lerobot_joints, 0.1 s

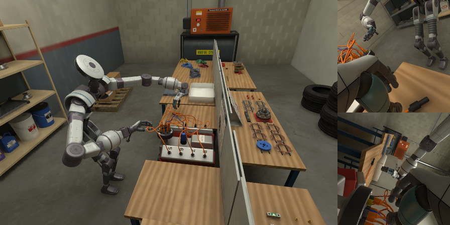R joints 89 67 -96 135 -51 -26 37, 608 -79 200, 96 21 -17, -18 97 14, 22, tips 21 37 153, 33 80 154, 9 79 154. L joints 109 42 -97 42 -47 100 59, 793 436 124, -3 -11 -99, 49 86 -10, 35, tips 21 -30 153, 33 -86 154, 9 -86 154. Torso joints 460. Base. Camera 1005 -1361 1148, -15 84 -52, 99 15 -4
{"right_j1.pos": 88.7, "right_j2.pos": 66.7, "right_j3.pos": -96.2, "right_j4.pos": 135.2, "right_j5.pos": -51.2, "right_j6.pos": -25.8, "right_j7.pos": 37.4, "right_grip.pos": 19, "right_thumb_x.pos": 21.4, "right_thumb_y.pos": 36.6, "right_thumb_z.pos": 153.1, "right_index_x.pos": 33.5, "right_index_y.pos": 79.5, "right_index_z.pos": 154.5, "right_middle_x.pos": 9.0, "right_middle_y.pos": 79.5, "right_middle_z.pos": 154.2, "left_j1.pos": 108.5, "left_j2.pos": 42.2, "left_j3.pos": -96.9, "left_j4.pos": 41.6, "left_j5.pos": -47.2, "left_j6.pos": 100.2, "left_j7.pos": 58.8, "left_grip.pos": 29, "left_thumb_x.pos": 21.3, "left_thumb_y.pos": -30.2, "left_thumb_z.pos": 153.0, "left_index_x.pos": 33.4, "left_index_y.pos": -85.6, "left_index_z.pos": 154.5, "left_middle_x.pos": 8.7, "left_middle_y.pos": -85.5, "left_middle_z.pos": 154.3, "t1.pos": 460.3, "forward.pos": 0.0, "left.pos": 0.0, "turn_left.pos": 0.0}

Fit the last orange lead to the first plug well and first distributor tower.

{"right_j1.pos": 88.7, "right_j2.pos": 66.7, "right_j3.pos": -96.2, "right_j4.pos": 135.2, "right_j5.pos": -51.1, "right_j6.pos": -25.8, "right_j7.pos": 37.3, "right_grip.pos": 19, "right_thumb_x.pos": 21.4, "right_thumb_y.pos": 36.7, "right_thumb_z.pos": 153.1, "right_index_x.pos": 33.5, "right_index_y.pos": 79.3, "right_index_z.pos": 154.4, "right_middle_x.pos": 9.1, "right_middle_y.pos": 79.8, "right_middle_z.pos": 154.2, "left_j1.pos": 108.4, "left_j2.pos": 38.5, "left_j3.pos": -99.6, "left_j4.pos": 36.7, "left_j5.pos": -50.3, "left_j6.pos": 102.6, "left_j7.pos": 60.2, "left_grip.pos": 29, "left_thumb_x.pos": 21.5, "left_thumb_y.pos": -29.4, "left_thumb_z.pos": 152.8, "left_index_x.pos": 33.2, "left_index_y.pos": -86.3, "left_index_z.pos": 154.9, "left_middle_x.pos": 8.7, "left_middle_y.pos": -85.4, "left_middle_z.pos": 154.2, "t1.pos": 460.3, "forward.pos": 0.0, "left.pos": 0.0, "turn_left.pos": 0.0}
